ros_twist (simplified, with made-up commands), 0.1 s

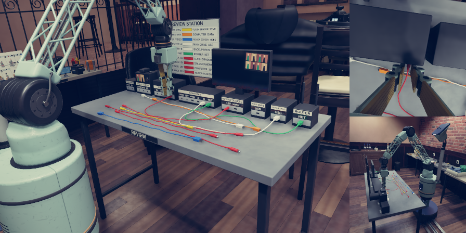R 784 162 59, 1 1 -100, -1 -100 -1, 19. Base. Camera -250 -874 466, 67 65 -36, 67 -74 -8

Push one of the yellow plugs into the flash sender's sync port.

twist: {linear: {x: -0.187, y: 0.105, z: 0.040}, angular: {x: -0.07, y: 0.01, z: 0.61}}
gripper: {position: 0.056}
cmd_vel: {linear: {x: 0.000, y: 0.000}, angular: {z: 0.00}}
